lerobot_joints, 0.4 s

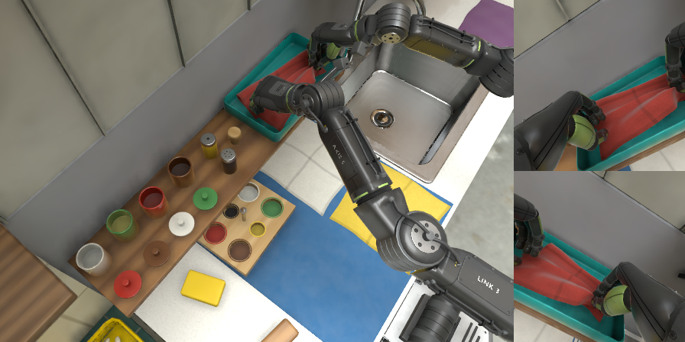R joints 98 9 -71 40 62 -62 35, 747 -72 295, 20 17 -97, 98 0 20, 0, tips 15 38 125, 18 50 125, 4 49 126, -13 47 122, -28 49 110. L joints 104 10 -91 37 82 -56 33, 751 94 293, 18 -17 -97, -98 0 -18, 14, tips 14 -31 124, 22 -61 126, 4 -61 125, -13 -62 122, -28 -64 109. Torso joints 477. Base. Camera 428 584 1038, 29 -38 -88, -79 -61 0
{"right_j1.pos": 97.8, "right_j2.pos": 8.6, "right_j3.pos": -70.8, "right_j4.pos": 40.1, "right_j5.pos": 61.7, "right_j6.pos": -62.2, "right_j7.pos": 34.6, "right_grip.pos": 0, "right_thumb_x.pos": 14.8, "right_thumb_y.pos": 37.5, "right_thumb_z.pos": 124.7, "right_index_x.pos": 18.0, "right_index_y.pos": 50.0, "right_index_z.pos": 125.3, "right_middle_x.pos": 4.3, "right_middle_y.pos": 48.9, "right_middle_z.pos": 125.8, "right_ring_x.pos": -12.9, "right_ring_y.pos": 46.6, "right_ring_z.pos": 121.6, "right_little_x.pos": -28.0, "right_little_y.pos": 48.5, "right_little_z.pos": 109.5, "left_j1.pos": 104.5, "left_j2.pos": 10.3, "left_j3.pos": -91.2, "left_j4.pos": 37.3, "left_j5.pos": 82.2, "left_j6.pos": -56.1, "left_j7.pos": 33.0, "left_grip.pos": 15, "left_thumb_x.pos": 14.5, "left_thumb_y.pos": -31.5, "left_thumb_z.pos": 123.9, "left_index_x.pos": 21.9, "left_index_y.pos": -61.2, "left_index_z.pos": 125.7, "left_middle_x.pos": 4.1, "left_middle_y.pos": -60.7, "left_middle_z.pos": 125.3, "left_ring_x.pos": -12.8, "left_ring_y.pos": -61.6, "left_ring_z.pos": 121.9, "left_little_x.pos": -27.7, "left_little_y.pos": -63.6, "left_little_z.pos": 109.4, "t1.pos": 476.5, "forward.pos": 0.0, "left.pos": 0.0, "turn_left.pos": 0.0}

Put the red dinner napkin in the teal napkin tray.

{"right_j1.pos": 97.8, "right_j2.pos": 8.6, "right_j3.pos": -70.8, "right_j4.pos": 40.1, "right_j5.pos": 61.7, "right_j6.pos": -62.3, "right_j7.pos": 34.6, "right_grip.pos": 0, "right_thumb_x.pos": 17.6, "right_thumb_y.pos": 59.8, "right_thumb_z.pos": 115.9, "right_index_x.pos": 19.5, "right_index_y.pos": 35.6, "right_index_z.pos": 119.1, "right_middle_x.pos": 4.4, "right_middle_y.pos": 42.7, "right_middle_z.pos": 122.9, "right_ring_x.pos": -12.9, "right_ring_y.pos": 46.6, "right_ring_z.pos": 121.6, "right_little_x.pos": -27.9, "right_little_y.pos": 48.5, "right_little_z.pos": 109.5, "left_j1.pos": 104.1, "left_j2.pos": 7.7, "left_j3.pos": -89.7, "left_j4.pos": 31.4, "left_j5.pos": 84.2, "left_j6.pos": -57.5, "left_j7.pos": 29.1, "left_grip.pos": 32, "left_thumb_x.pos": 14.9, "left_thumb_y.pos": -23.4, "left_thumb_z.pos": 123.9, "left_index_x.pos": 21.3, "left_index_y.pos": -70.3, "left_index_z.pos": 125.4, "left_middle_x.pos": 4.1, "left_middle_y.pos": -70.3, "left_middle_z.pos": 125.3, "left_ring_x.pos": -12.8, "left_ring_y.pos": -70.6, "left_ring_z.pos": 121.8, "left_little_x.pos": -27.4, "left_little_y.pos": -72.7, "left_little_z.pos": 109.4, "t1.pos": 476.5, "forward.pos": 0.2, "left.pos": 0.0, "turn_left.pos": 0.0}
